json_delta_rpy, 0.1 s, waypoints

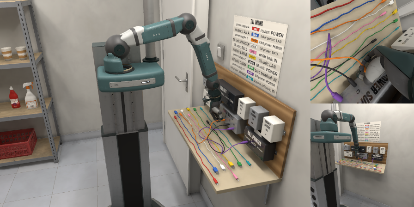R 60 537 953, 58 31 -75, -79 -1 -61, 0, tips 20 38 104, 19 54 107, 7 45 63. Base. Camera 1239 -66 1664, -89 17 -41, 20 98 -3

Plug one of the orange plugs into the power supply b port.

{"arm": {"position": {"x": 0.6, "y": 15.8, "z": 0.9}, "rotation": {"roll": 0.5, "pitch": -0.1, "yaw": 0.2}, "thumb": {"thumb_x": 0.2, "thumb_y": 13.5, "thumb_z": -6.7}, "index": {"index_x": 3.0, "index_y": -13.1, "index_z": -8.8}, "middle": {"middle_x": 0.0, "middle_y": 0.0, "middle_z": 0.6}}, "base": {"forward": -0.6, "left": 0.0, "turn_left": 0.0}}
